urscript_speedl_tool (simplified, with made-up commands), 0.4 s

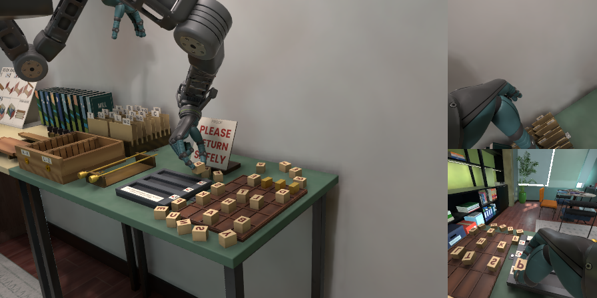R -93 361 1008, 37 86 -34, -69 1 -72, 13, tips 15 28 124, 15 67 125, 6 45 63, -10 42 56. L -321 24 1380, 0 100 0, -63 0 -78, 96, tips 15 12 123, 21 -106 124, 4 -106 125, -13 -107 122. Camera 1235, -2 31 95, 100 6 0

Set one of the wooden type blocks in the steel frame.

right: speedl(in_tool([-0.014, 0.009, 0.003, 0.07, 0.02, -0.14]), a=5)
right: rq_move(255)
right: set_thumb([0.000, 0.000, 0.000])
right: set_index([0.000, 0.000, 0.000])
right: set_middle([0.000, 0.000, 0.000])
right: set_ring([0.000, 0.000, 0.000])
left: speedl(in_tool([0.000, 0.000, 0.000, 0.00, 0.00, 0.00]), a=5)
left: rq_move(0)
left: set_thumb([0.000, 0.000, 0.000])
left: set_index([0.000, 0.000, 0.000])
left: set_middle([0.000, 0.000, 0.000])
left: set_ring([0.000, 0.000, 0.000])
